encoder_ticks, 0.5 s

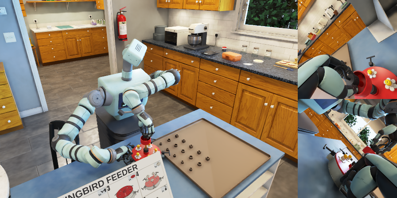R joints 42 62 -14 94 -86 99 81, 481 -233 41, -5 42 -90, -9 90 43, 0, tips 18 37 68, 15 38 104, 5 37 63. L joints 130 15 -84 78 120 -117 148, 499 -133 151, 0 0 -100, -94 -34 0, 17, tips 13 -22 104, 20 -53 105, 5 -50 105. Torso joints 157. Base. Camera 1172 -576 752, -74 50 -45, 57 82 -1
2528,2748,1889,3121,1070,3178,2975,0,18,37,68,15,38,104,5,37,63,3532,2214,1092,2937,3418,719,3733,17,13,-22,104,20,-53,105,5,-50,105,157,0,0,2048

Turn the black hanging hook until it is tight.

2563,2760,1851,3068,1074,3243,2888,0,18,37,67,15,40,104,5,37,63,3541,2168,1096,2873,3420,718,3715,1,15,-51,92,17,-37,99,5,-37,98,157,0,0,2048
